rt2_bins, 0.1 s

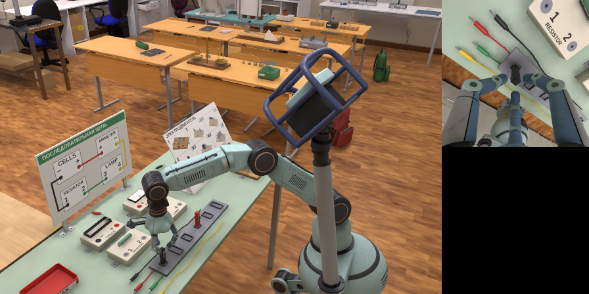R 420 432 100, -1 -1 -100, 21 -98 1, 31, tips 0 -24 147, 20 12 147, -20 12 146. Base. Camera -204 1185 1054, 40 -76 -51, -88 -47 1

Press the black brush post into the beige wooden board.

0 128 128 124 128 128 128 216 128 130 128 126 127 128 130 127 128 128 128 128
